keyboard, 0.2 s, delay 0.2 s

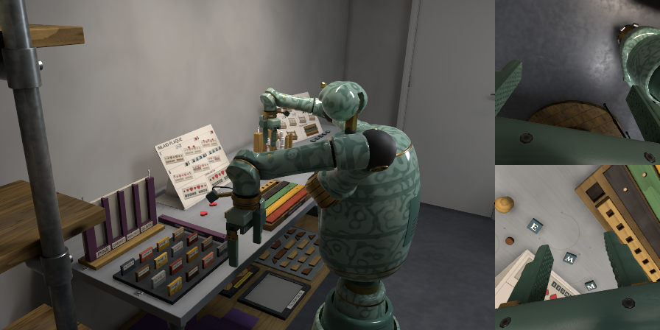R 106 616 1961, 1 100 1, 53 1 -85, 54. L -1 564 925, 0 100 -1, 47 1 88, 110. Base. Camera 839, 0 35 94, 100 0 0

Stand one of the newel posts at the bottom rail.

B -7 -41 2.2
